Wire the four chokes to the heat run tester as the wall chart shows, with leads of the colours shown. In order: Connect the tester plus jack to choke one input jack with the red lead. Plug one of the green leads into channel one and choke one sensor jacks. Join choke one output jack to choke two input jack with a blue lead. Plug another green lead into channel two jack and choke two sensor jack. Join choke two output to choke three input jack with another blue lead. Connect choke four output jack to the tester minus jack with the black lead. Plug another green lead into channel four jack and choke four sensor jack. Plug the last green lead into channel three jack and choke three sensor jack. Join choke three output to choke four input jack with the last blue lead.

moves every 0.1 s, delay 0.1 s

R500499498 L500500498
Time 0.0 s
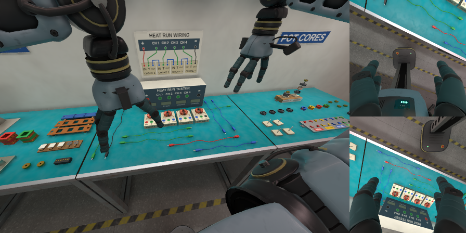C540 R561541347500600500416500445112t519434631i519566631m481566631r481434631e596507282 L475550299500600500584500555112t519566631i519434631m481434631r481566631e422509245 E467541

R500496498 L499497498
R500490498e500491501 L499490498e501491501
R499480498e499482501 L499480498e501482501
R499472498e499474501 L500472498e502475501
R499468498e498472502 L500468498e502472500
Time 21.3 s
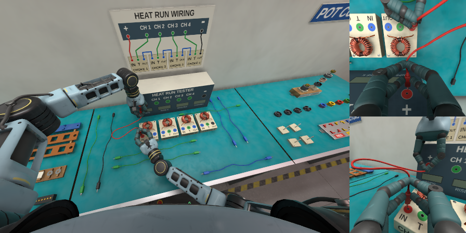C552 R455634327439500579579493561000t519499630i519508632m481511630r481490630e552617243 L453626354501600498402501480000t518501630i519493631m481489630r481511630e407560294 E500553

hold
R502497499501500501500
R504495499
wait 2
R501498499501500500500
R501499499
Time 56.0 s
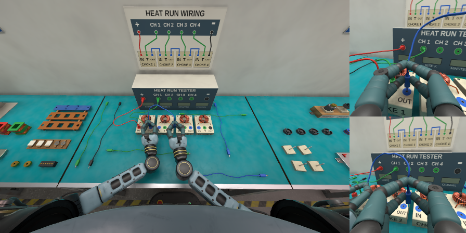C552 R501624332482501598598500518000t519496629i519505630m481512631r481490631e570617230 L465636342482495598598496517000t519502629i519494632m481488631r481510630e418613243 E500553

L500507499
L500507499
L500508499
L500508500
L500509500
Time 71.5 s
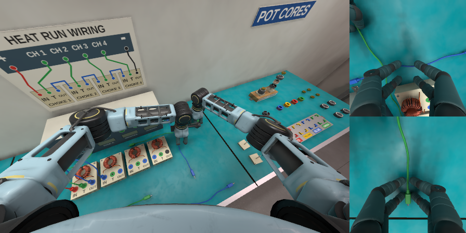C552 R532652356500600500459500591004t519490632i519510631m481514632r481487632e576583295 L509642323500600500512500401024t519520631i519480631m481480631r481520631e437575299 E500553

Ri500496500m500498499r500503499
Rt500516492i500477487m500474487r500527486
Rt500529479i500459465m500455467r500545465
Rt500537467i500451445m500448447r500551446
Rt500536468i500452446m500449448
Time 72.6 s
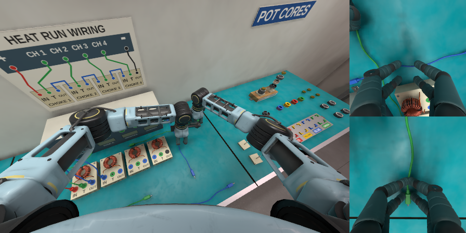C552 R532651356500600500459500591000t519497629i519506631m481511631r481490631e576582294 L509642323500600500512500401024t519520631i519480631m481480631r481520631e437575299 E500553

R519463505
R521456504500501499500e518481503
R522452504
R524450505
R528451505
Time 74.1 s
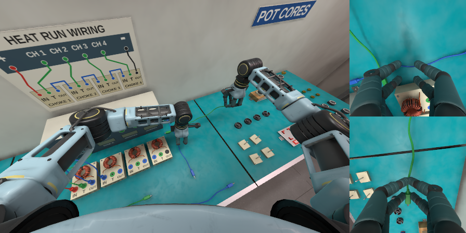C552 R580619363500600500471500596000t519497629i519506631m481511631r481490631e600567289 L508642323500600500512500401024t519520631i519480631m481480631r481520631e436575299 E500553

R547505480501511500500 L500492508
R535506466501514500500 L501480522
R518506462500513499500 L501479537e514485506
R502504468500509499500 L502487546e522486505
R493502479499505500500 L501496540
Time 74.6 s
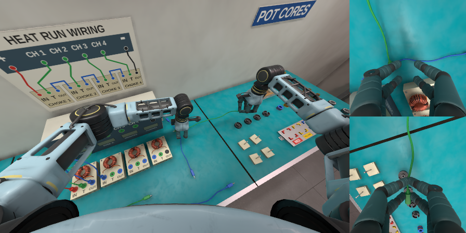C552 R596622352501600500487500599000t519497629i519506631m481511631r481490631e612567277 L509637333500600499512500401024t519520631i519480631m481480631r481520631e440572301 E500553

L500500526
R495500495
hold
hold
L499500498501500500500
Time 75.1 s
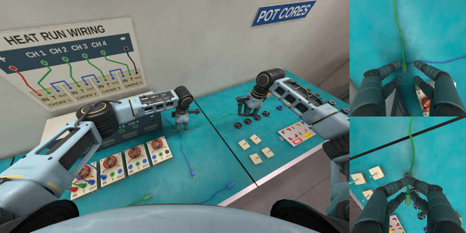C552 R594622350500600500489500599000t519497629i519506631m481511631r481490631e614567275 L509637339500600500512500401024t519520631i519480631m481480631r481520631e444571301 E500553

hold
L499500499
hold
Ri500453447
L498499499
hold
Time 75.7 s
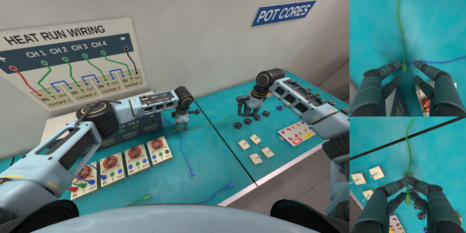C552 R594622350500600499489501599000t519498628i519506631m481511631r481490631e614567275 L509637339500600500512500401024t519520631i519480631m481480631r481520631e444571301 E500553

hold
hold
Rt500531474
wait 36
L500508502500499500500
L500516506500498500500
L501523508500497500500
L501524508500497500500
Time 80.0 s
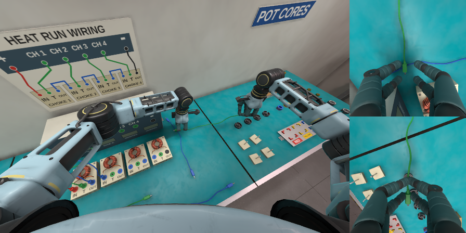C552 R594622350500600499489501599000t519498628i519506631m481511631r481490631e614567275 L509640340500600500513500401024t519520631i519480631m481480631r481520631e445572301 E500553

L500524505
L500521503
L499519500
L499515499501500499500t500495500i500505500m500505500r500495500
L499510499
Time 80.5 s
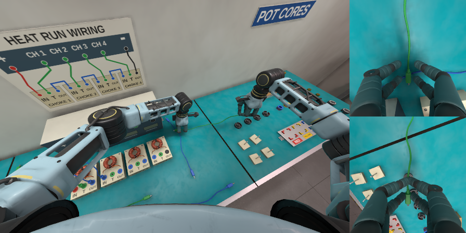C552 R594622350500600499489501599000t519498628i519506631m481511631r481490631e613567275 L510650343500600500516500401024t519520631i519480631m481480631r481520631e450576298 E500553

L499505499t500495500i500505500m500505500r500495500
L499502499t500495500i500505500m500505500r500495500
Lt500495500i500505500m500505500r500495500
Lt500495500i500505500m500505500r500495500
Lt500495500i500505500m500506500r500499500
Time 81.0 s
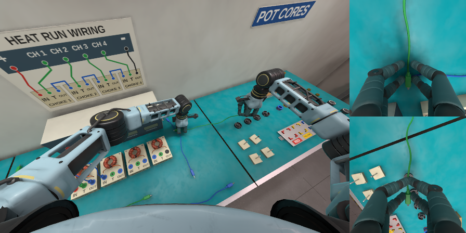C552 R594622350500600500489500599000t519498628i519506631m481511631r481490631e613567276 L510652343500600500516500401009t519512631i519487631m481487631r481516631e450577299 E500553

Lt500495500i500505500m500501500
Lt500495500i500505500m500500499
Lt500495500i500505500
Lt500494500i500506500r500499500
Lt500494499i500507499
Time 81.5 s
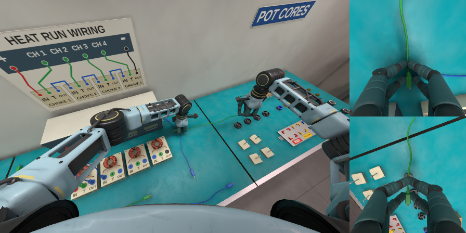C552 R594622350500600500489501599000t519498628i519506631m481511631r481490631e613567276 L510652343500600500516500401000t519506632i519492632m481488631r481516631e451577299 E500553

Lt500491496i500514494m500511496r500488496
Lt500476484i500536474m500534479r500465480
Lt500464470i500548450m500546458r500451459
Lt500462465i500550441m500546450r500448450
Lt500463467i500549443m500545451
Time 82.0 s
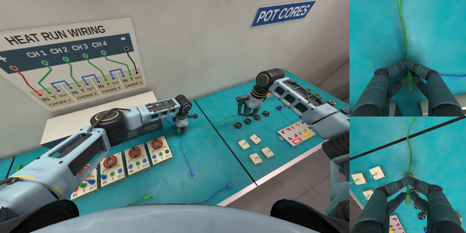C552 R594622350500600500489500599000t519498628i519506631m481511631r481490631e613567276 L510652343500600500516500401000t519503631i519494632m481493630r481516631e450577299 E500553

hold
hold
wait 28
R497499499501500500500 L499499501
R485497497506501501500 L499490501
R470495494511501502500 L498478501501501499500
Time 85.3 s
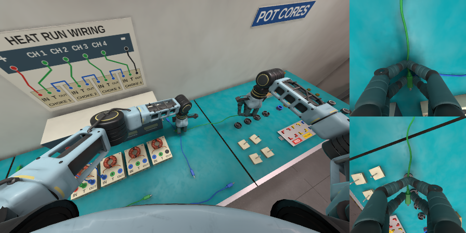C552 R593622350500600501490499599000t519498628i519506631m481511631r481490631e614567275 L510651343500600500516500401000t519503631i519494632m481493630r481515631e450577298 E500553

R452496492516501505500 L496459501502507494500e475484509
R438497492520500510500 L493443503503514490500e463479509
R428501495522499515500 L490435504505520488500e458476508
R423505498522499520500 L489434504506525489500e463476506
R422509499521498525500 L490440504506527493500e472476504
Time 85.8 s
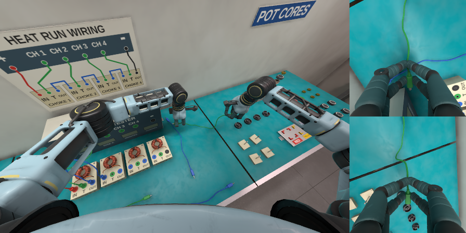C552 R572622349489596525492474596000t519498628i519506631m481511631r481490631e617569269 L508633345511599503500503400000t519503631i519494632m481493630r481515631e440571301 E500553

R422511498520497529500 L491447503506527497500
R424513494520497532500 L492456502506527501500
R427515488519497534500e497522485 L493463502505527503500
R431516479517497536500 L493470502505527505500
R437517469516497538500 L492474503504527506500
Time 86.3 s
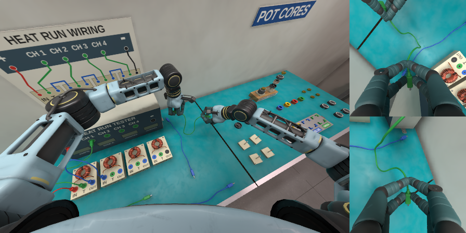C552 R537627346448570550508446584000t519498628i519506631m481511631r481490631e617578263 L505612346514599507459512410000t519502630i519494632m481493630r481515631e431560303 E500553

R445517455514498538500 L491478503503527506500
R453517443512500538500 L490479503502527505500
R461514433509502537500 L488481502501526503500
R467510426506504535500 L485483502501526502500
R473506422503506533500 L482484501501525501500
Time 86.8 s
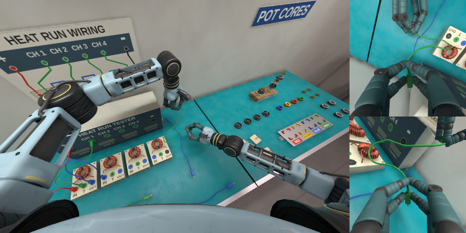C552 R519633328424530557535445576000t519498628i519506631m481511631r481490631e615588251 L501604348511599505430511430000t519502630i519494632m481493630r481515631e431556303 E500553

R476502421500509531500e489517451 L479484501500525501500
R476498421497512529500e486515450 L475483500499525501500
R474495422493514527500e480516447 L470482499497526501500
R466490428488516525500e470518443 L464481496494526502500
R458486435485516523500 L460479494491526503500
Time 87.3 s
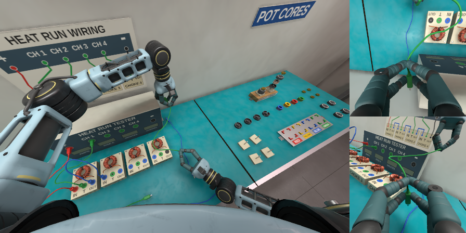C552 R508632296427500568565468569000t519498628i519506631m481511631r481490631e610596229 L492597348511599500409510460000t519502630i519494632m481493630r481515631e426553303 E500553

R452483451484514520500 L462479493490522504500
R453483467486510516500 L468482494490518504500
R466487482491505510500 L479489496492511504500
hold
L497498498
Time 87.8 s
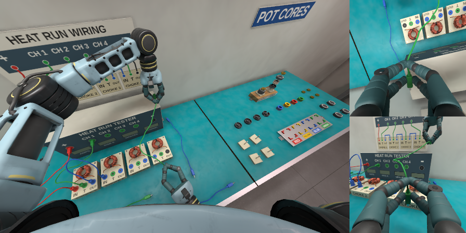C552 R492626280439498579579498561000t519498628i519506631m481511631r481490631e594603209 L479590346504599486401502485000t519502630i519494632m481493630r481515631e423550302 E500553

hold
hold
hold
hold
hold
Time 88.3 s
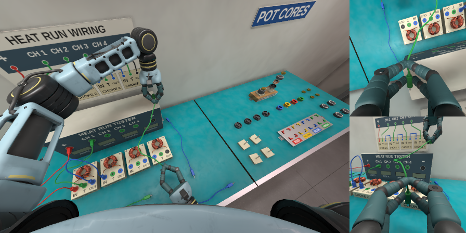C552 R491625280439498579579499561000t519498628i519506631m481511631r481490631e592603208 L478590346503599484401501486000t519502630i519494632m481493630r481515631e423550302 E500553

R500501499
hold
hold
hold
B499501501
B493505507
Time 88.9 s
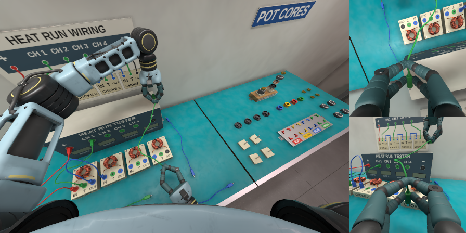C552 R491626280439498579579499561000t519498628i519506631m481511631r481490631e592603209 L478590346503599484401501486000t519502630i519494632m481493630r481515631e423550302 E500553

B481513519
B468521531
R495499495500500499500 L494497494501500499500 B459527540
R496499495 B455530544
B456530543
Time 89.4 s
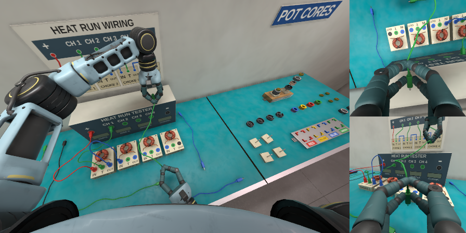C552 R491626279439499579579499561000t519498628i519506631m481511631r481490631e594603209 L478590345503599485401501486000t519502630i519494632m481493630r481515631e425550305 E500553

B462526537
B472518527
B486509514
hold
hold
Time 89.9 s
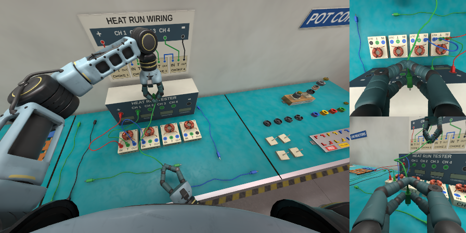C552 R492626280439499579579499561000t519498628i519506631m481511631r481490631e594603210 L479590347504599485401502486000t519502630i519494632m481493630r481515631e424550304 E500553

hold
hold
hold
L499498496
hold
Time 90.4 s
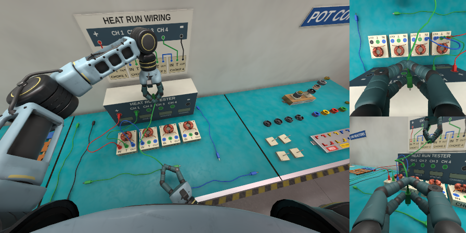C552 R491626280439499579579499561000t519498628i519506631m481511631r481490631e593603209 L478590346503599485401501486000t519502630i519494632m481493630r481515631e423550302 E500553

hold
hold
hold
hold
hold
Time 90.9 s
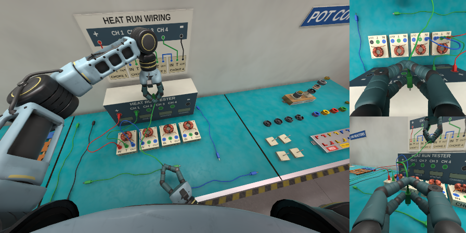C552 R491626280439499579579499561000t519498628i519506631m481511631r481490631e592603208 L478590346503599485401501486000t519502630i519494632m481493630r481515631e422550302 E500553

hold
R492502511 L504515500504499497500
R483504524501501500500 L508528500507499494500
R472504541502501500500 L511532494
R465503552504501500500 L512527488503500498500
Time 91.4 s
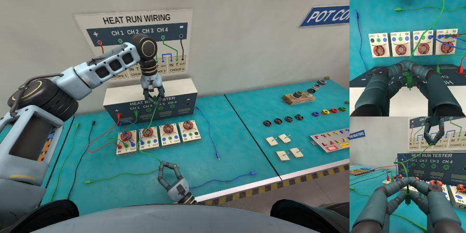C552 R487627286440498580580499560000t519498628i519506631m481511631r481490631e586607210 L480597346508599490401506485000t519502630i519494632m481493630r481515631e420554301 E500553

R463505560504500499500 L507521485500501502500
R465509562503499499500 L500520486498502504500
R471511554 L484527493497501504500
R477512542 L469536501496501503500
R482510529498499499500 L459543507496500502500
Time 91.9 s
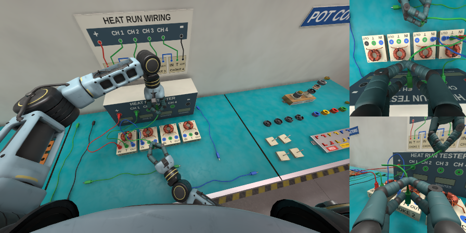C552 R474630308439495579580496560000t519498628i519506631m481511631r481490631e571616222 L479606342504599488401502486000t519502630i519494632m481493630r481515631e419557300 E500553

R485509520497499500500 L458545510
R485508517496500500500 L469541510e491511494
R486508515496500501500 L483534509e500510498
R489505511 L493521506e503506500
hold
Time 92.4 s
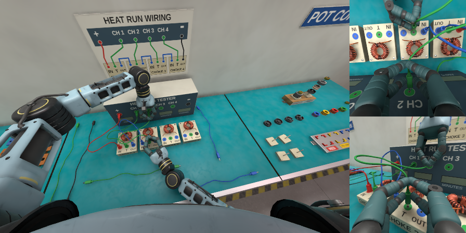C552 R467634317439498579579499561000t519498628i519506631m481511631r481490631e562618231 L466624346503599485401501486000t519502630i519494632m481493630r481515631e415564297 E500553

Lt499465469
L501500499
L501499499500500500500
hold
hold
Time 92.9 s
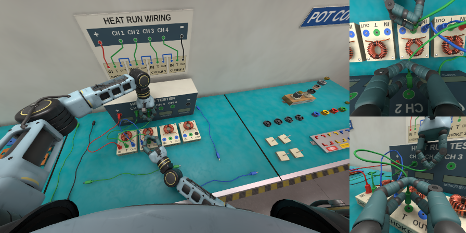C552 R466635318439498579579499561000t519498628i519506631m481511631r481490631e561618232 L466625347503599485401501486000t518502630i519494632m481493630r481515631e415564297 E500553

hold
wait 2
R501499500 L502499498
R502499500
hold
hold
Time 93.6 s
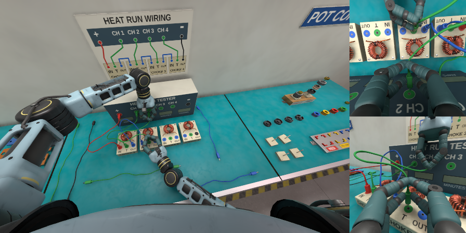C552 R467635318439498579579499561000t519498628i519506631m481511631r481490631e562618231 L467625347503599485401501486000t518502630i519494632m481493630r481515631e415564297 E500553

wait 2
L501499501
R501501499 L502500503500499500500
R501502498500500501500 L502500505499498500500
R501504498 L502500505
R501505499 L500500506
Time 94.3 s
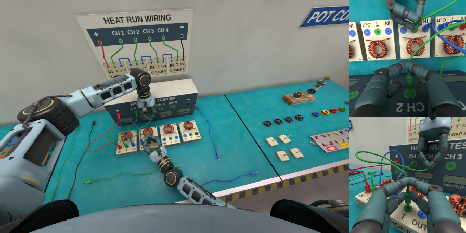C552 R467635318439498579579499561000t519498628i519506631m481511631r481490631e562618232 L467625347503599484401501486000t518502630i519494632m481493630r481515631e416564298 E500553

R501506499 L499500506
R500507500 L499500506
R500507500 L499500506
R500508500 L499500507
R500509500 L499500509
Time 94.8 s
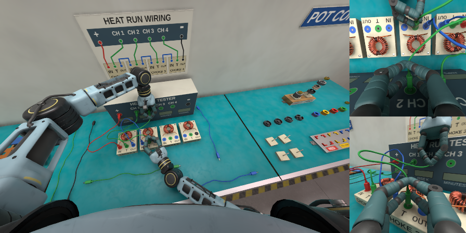C552 R467637318439497579579500561000t519498628i519506631m481511631r481490631e562618235 L467626351503599484401501485000t518502630i519494632m481493630r481515631e419565299 E500553

R500510500 L498500510
R500511501 L498501511
R500511501 L498501511t500465469
L498501511
hold
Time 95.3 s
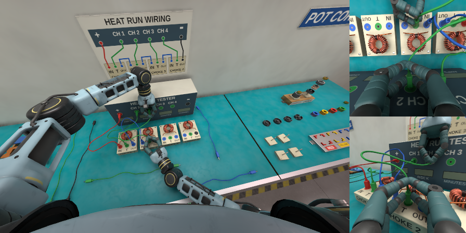C552 R467639319439496579579499561000t519498628i519506631m481511631r481490631e562618239 L466626353503599485401501484000t518502630i519494632m481493630r481515631e419565301 E500553

hold
hold
L497500509
hold
L496500509
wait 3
